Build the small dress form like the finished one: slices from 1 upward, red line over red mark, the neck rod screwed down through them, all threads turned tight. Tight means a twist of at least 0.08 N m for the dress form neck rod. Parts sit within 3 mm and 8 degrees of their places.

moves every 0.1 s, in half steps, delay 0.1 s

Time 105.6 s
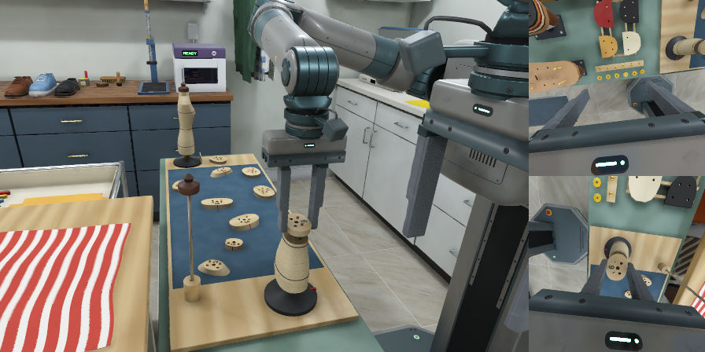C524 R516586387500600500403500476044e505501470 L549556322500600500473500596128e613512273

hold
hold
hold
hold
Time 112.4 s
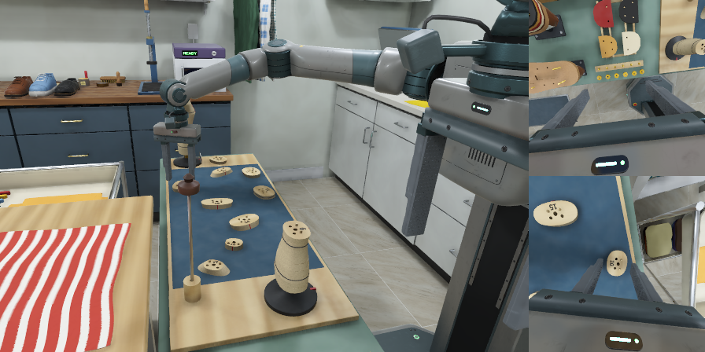C524 R438619505500600500401500513062e512529542 L549556322500600500473500596128e613513273

R502524500
R502516500
R502508500
R502504500
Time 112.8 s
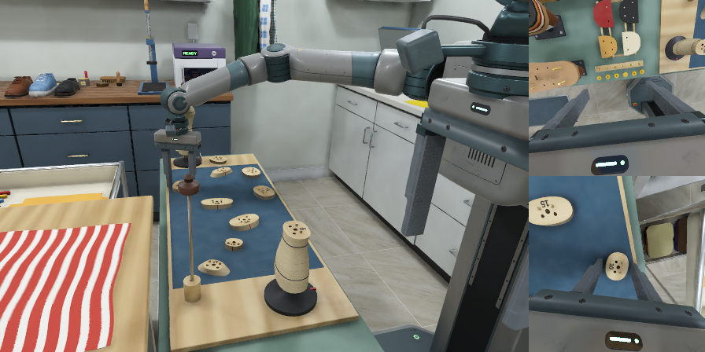C524 R437623505500600500401500513062e511531541 L548556322500600500473500596128e613513273

hold
hold
R502498500500500500481
hold
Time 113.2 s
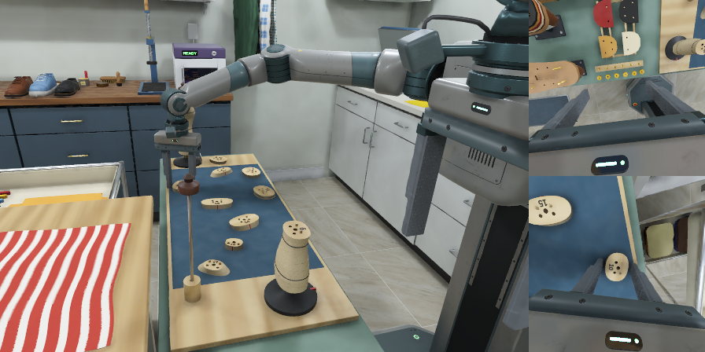C524 R437624505500600500401500513060e511531541 L549556322500600500473500596128e613513273

hold
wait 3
R506462494
R513426485
R529392458500496500500e506440506
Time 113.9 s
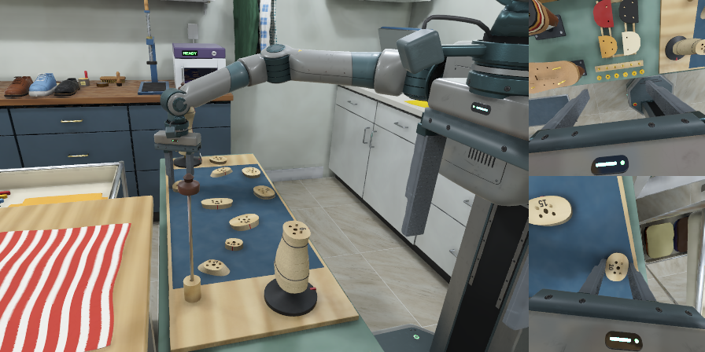C524 R438622505500600500401500513048e512529542 L548556322500600500473500596128e613513273

R549384433500494500500
R567394405500492500500
R578414389500490498500
R585436378500488498500e492458473
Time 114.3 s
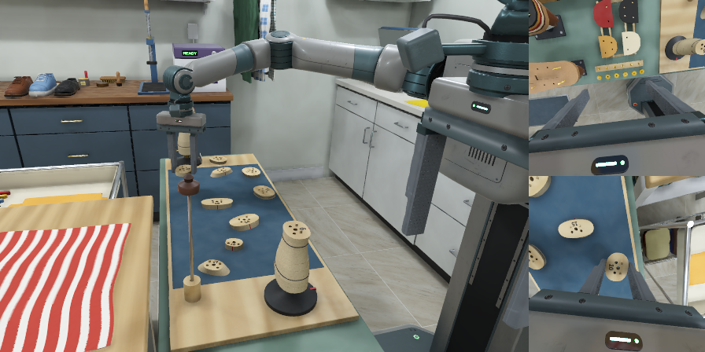C524 R444605495499600500401499510048e513520544 L549556322500600500473500596128e614512273

R589450370500486498500e485464461
R592460368500486498500e481466453
R594464366498486498500e478472444
R592468366498486498500e476472436
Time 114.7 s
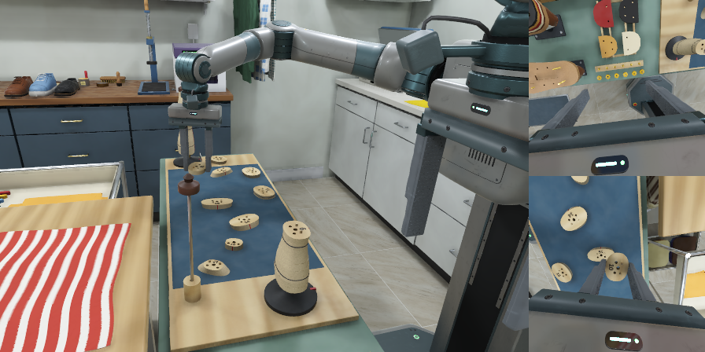C524 R460595471499600501400499502048e511512537 L548556322500600500473500596128e613512273

R592470366498484498500e475474428
R592468366500484498500e474474418
R594468368500484498500e474474410
R594468368498486500500e477474402
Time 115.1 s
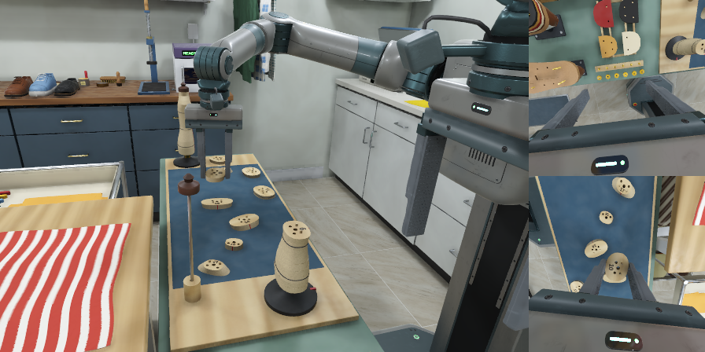C524 R474590451500600500400500494048e508508528 L549556322500600500473500596128e613512273

R592468368498486500500e479474396
R592468368498486500500e484472391
R592468368500486498500e486474381
R592470368500486500500e493476375
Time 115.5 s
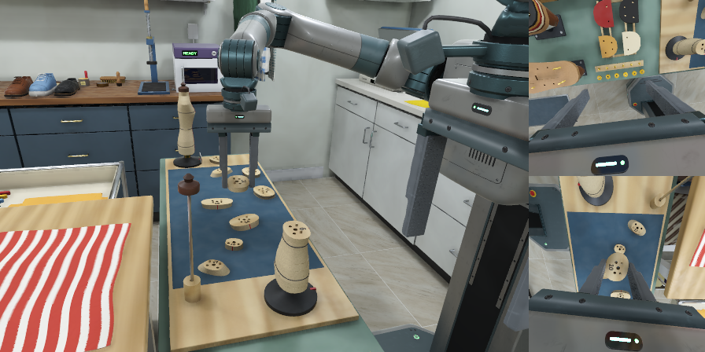C524 R489585428500600500401500485048e505503511 L549556322500600500473500596128e613512273

R592472368498488500500e499478372
R592476368498490500500e505482368
R589484372498492500500e509490368
R578498391e510500382
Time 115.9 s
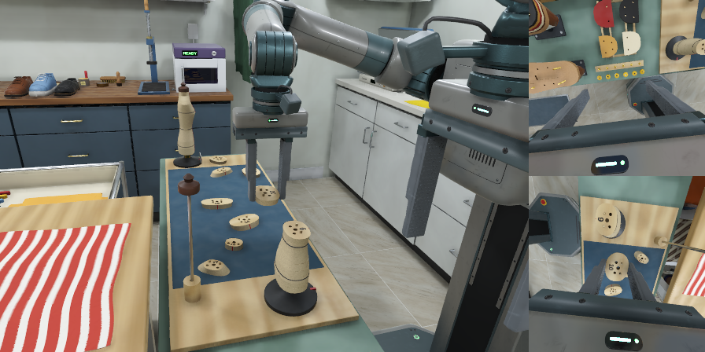C524 R505580405500600500402500478048e504498489 L549556322500600500473500596128e613512273

R562514416498496500500e509512408
R538522449e506512442
R520522475e502514466
Re499512486
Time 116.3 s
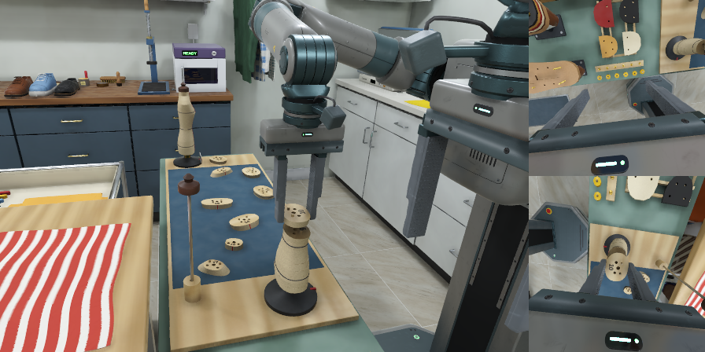C524 R516582388500600500403500475048e506498471 L549556321500600500473500596128e613512273

R504506500
hold
hold
hold
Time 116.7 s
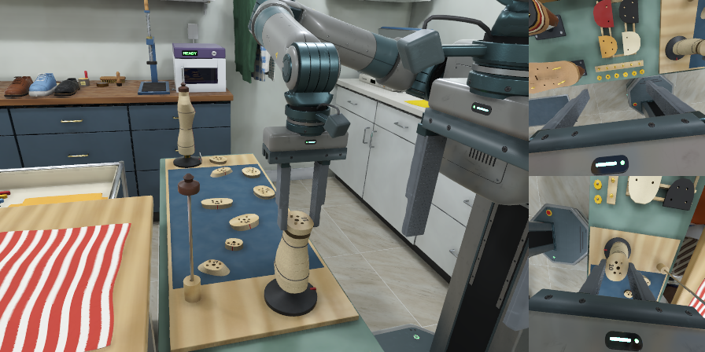C524 R517584387500600500403500475048e506499470 L549556322500600500473500596128e613512273

hold
hold
R500498506
hold
R500498506
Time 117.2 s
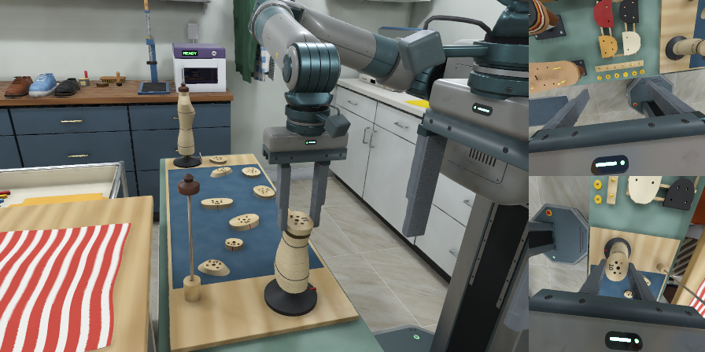C524 R517584387500600500403500475048e506499471 L549556322500600500473500596128e613512273

hold
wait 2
R502500502
R502502502
R502506502
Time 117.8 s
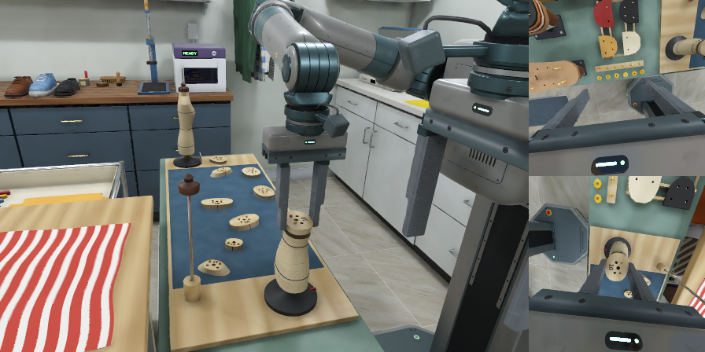C524 R517584388500600500403500475048e506499471 L549556322500600500473500596128e613512273

R502508502
R502508502
R502508502
hold
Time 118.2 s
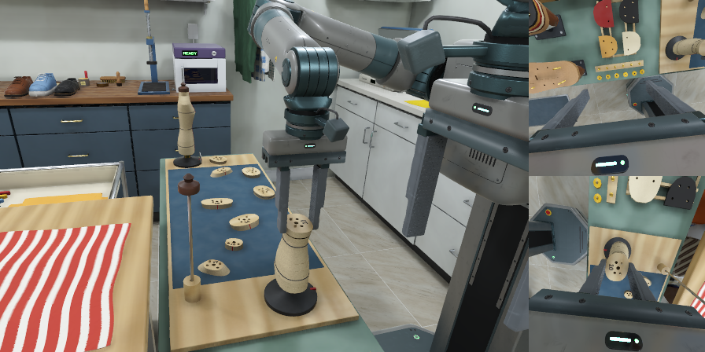C524 R517585388500600500403500475048e506500470 L549556322500600500473500596128e613512273

R502502504
hold
hold
R502502504500500498514
hold
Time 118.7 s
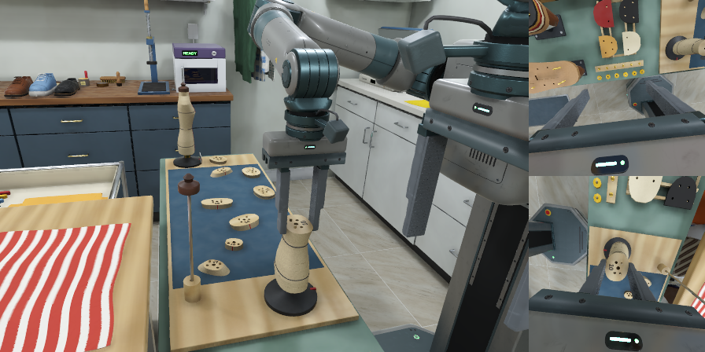C524 R517586388500600500403500475048e505501471 L549556322500600500473500596128e613512273

hold
hold
R497482516
R491458539
